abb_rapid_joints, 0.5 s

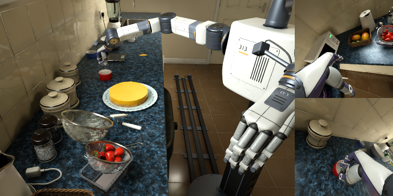R joints 79 91 -92 70 -121 61 -109, 403 -798 130, 0 0 -100, 19 -98 0, 16, tips 15 30 124, 24 61 125, 6 62 125, -10 41 62, -21 40 56. L joints 78 57 -45 121 -111 102 -129, 501 253 350, 0 0 -100, -100 0 0, 96, tips 15 12 123, 21 -106 124, 4 -106 125, -13 -107 122, -28 -104 102. Torso joints 797. Base. Camera 849 399 665, -46 -71 -53, -84 54 1
T_ROB_R: MoveAbsJ [79.2,90.7,-92.5,69.7,-120.5,61.0,-109.2], vmax, fine, tool0;
T_ROB_R: g_MoveTo 16.2;
T_ROB_R: Set_thumb [15.1,30.0,123.9];
T_ROB_R: Set_index [23.5,60.8,125.2];
T_ROB_R: Set_middle [6.4,61.7,124.9];
T_ROB_R: Set_ring [-9.6,41.1,62.0];
T_ROB_R: Set_little [-21.3,40.1,56.2];
T_ROB_L: MoveAbsJ [77.8,56.9,-45.5,120.8,-111.2,102.5,-128.5], vmax, fine, tool0;
T_ROB_L: g_MoveTo 96.0;
T_ROB_L: Set_thumb [15.1,12.0,123.1];
T_ROB_L: Set_index [21.1,-105.6,124.2];
T_ROB_L: Set_middle [4.0,-106.2,125.3];
T_ROB_L: Set_ring [-12.5,-106.9,121.5];
T_ROB_L: Set_little [-28.1,-104.4,102.2];
Set_torso [796.6];
Set_base [0.0,0.0,0.0];

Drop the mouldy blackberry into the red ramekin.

T_ROB_R: MoveAbsJ [70.9,86.6,-97.3,54.0,-110.4,45.5,-115.7], vmax, fine, tool0;
T_ROB_R: g_MoveTo 12.5;
T_ROB_R: Set_thumb [15.0,32.6,123.2];
T_ROB_R: Set_index [23.4,60.4,124.9];
T_ROB_R: Set_middle [6.3,60.6,124.8];
T_ROB_R: Set_ring [-9.6,41.2,62.3];
T_ROB_R: Set_little [-21.1,40.2,56.3];
T_ROB_L: MoveAbsJ [77.8,57.0,-45.5,120.8,-111.1,102.4,-128.6], vmax, fine, tool0;
